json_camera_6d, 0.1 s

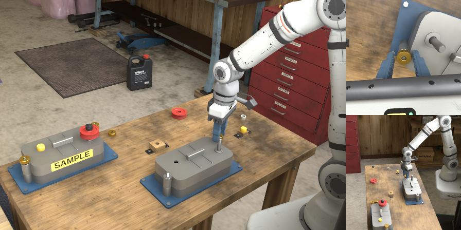R 146 63 1193, -6 86 51, -50 42 -76, 35. Base. Camera 746, 6 -86 -51
{"arm": {"position": [0.146, 0.063, 1.193], "rotation": [0.864, 0.300, -0.404, -0.500, 0.420, -0.758], "gripper": 0.035}, "base": [0.000, 0.000, 0.000]}

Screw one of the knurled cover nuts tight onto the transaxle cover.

{"arm": {"position": [0.145, 0.063, 1.193], "rotation": [0.996, 0.085, -0.031, -0.070, 0.509, -0.858], "gripper": 0.035}, "base": [0.000, 0.000, 0.000]}
